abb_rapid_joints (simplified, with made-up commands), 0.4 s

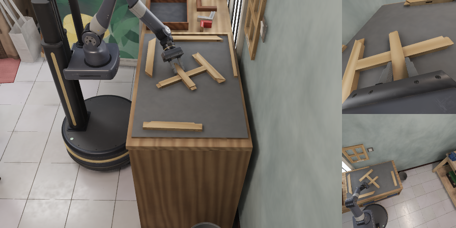R joints 5 38 101 95 -41 124, 549 -188 38, 40 -70 -60, -86 -51 1, 35. Torso joints 431. Base. Camera 550 -1663 1253, -2 69 -73, 100 2 -1
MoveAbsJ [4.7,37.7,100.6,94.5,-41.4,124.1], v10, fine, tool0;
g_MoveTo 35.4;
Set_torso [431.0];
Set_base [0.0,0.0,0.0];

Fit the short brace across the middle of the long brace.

MoveAbsJ [4.0,38.8,101.7,89.8,-43.0,129.2], v50, fine, tool0;
g_MoveTo 22.4;
Set_base [-0.1,-0.1,0.0];
